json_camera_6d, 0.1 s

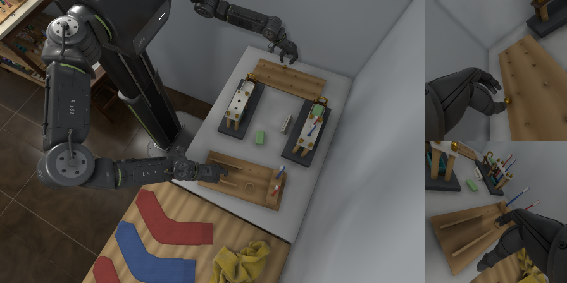R -2 124 883, 8 39 92, 99 -14 -2, 81, tips 13 -11 103, 20 89 104, 5 89 105, -8 34 56, -18 33 50. L 356 -386 1143, 8 40 91, -98 -11 13, 25, tips 13 -20 104, 20 -58 105, 5 -58 105, -8 -34 55, -18 -33 50. Base. Camera 978, -8 -39 -92
{"right": {"position": [-0.002, 0.124, 0.883], "rotation": [-0.120, -0.909, 0.399, 0.990, -0.141, -0.023], "gripper": 0.081, "thumb": [0.013, -0.011, 0.103], "index": [0.020, 0.089, 0.104], "middle": [0.005, 0.089, 0.105], "ring": [-0.008, 0.034, 0.056], "little": [-0.018, 0.033, 0.050]}, "left": {"position": [0.356, -0.386, 1.143], "rotation": [-0.158, 0.911, -0.382, -0.984, -0.114, 0.134], "gripper": 0.025, "thumb": [0.013, -0.020, 0.104], "index": [0.020, -0.058, 0.105], "middle": [0.005, -0.058, 0.105], "ring": [-0.008, -0.034, 0.055], "little": [-0.018, -0.033, 0.050]}, "base": [0.000, 0.000, 0.000]}

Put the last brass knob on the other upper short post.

{"right": {"position": [-0.002, 0.124, 0.883], "rotation": [-0.120, -0.909, 0.399, 0.990, -0.141, -0.023], "gripper": 0.081, "thumb": [0.013, -0.011, 0.103], "index": [0.020, 0.089, 0.105], "middle": [0.005, 0.089, 0.105], "ring": [-0.008, 0.034, 0.056], "little": [-0.017, 0.033, 0.050]}, "left": {"position": [0.356, -0.382, 1.150], "rotation": [-0.158, 0.911, -0.382, -0.984, -0.114, 0.134], "gripper": 0.025, "thumb": [0.013, -0.020, 0.104], "index": [0.020, -0.058, 0.105], "middle": [0.005, -0.058, 0.105], "ring": [-0.008, -0.033, 0.055], "little": [-0.017, -0.033, 0.050]}, "base": [0.000, 0.000, 0.000]}
